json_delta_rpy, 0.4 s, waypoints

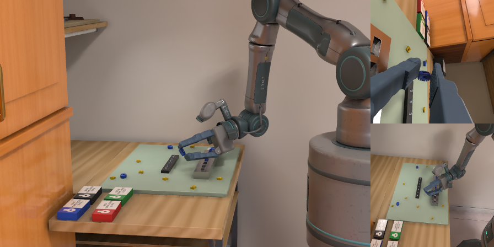R 573 -68 92, 57 80 -19, 47 -13 87, 22. Base. Camera -234 1508 536, 44 -87 -21, -89 -45 -1

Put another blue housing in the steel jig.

{"arm": {"position": {"x": -18.4, "y": -27.7, "z": -5.9}, "rotation": {"roll": 20.9, "pitch": 22.9, "yaw": -22.6}, "grip": 0.20}}
